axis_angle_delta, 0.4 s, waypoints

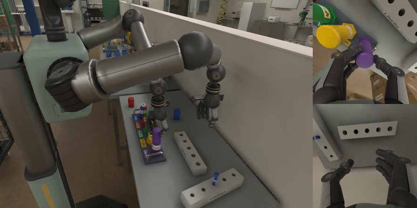R 619 -204 220, 0 0 -100, 17 98 0, 55, tips 0 -37 145, 23 35 146, 0 35 147, -23 35 147. L 399 -119 158, 0 1 -100, 40 -92 0, 36, tips 0 27 144, 23 -12 146, 0 -27 146, -23 -16 147. Base. Camera 84 -776 721, 37 79 -49, 91 -41 2

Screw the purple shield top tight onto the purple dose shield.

right position: 0.0 -0.1 0.0; rotation: -0.03 -1.00 -0.06 0.1; gripper: 5.5; thumb: 0.0 0.0 0.0; index: 0.0 0.1 0.0; middle: 0.0 0.0 0.0; ring: 0.0 0.0 0.0
left position: 0.0 -0.1 0.1; rotation: 0.00 0.00 -1.00 48.9; gripper: 2.2; thumb: 0.0 -2.9 -1.3; index: 0.0 1.4 -0.6; middle: 0.0 1.9 -0.5; ring: 0.0 1.7 -0.6
base: 0.0 0.0 0.0
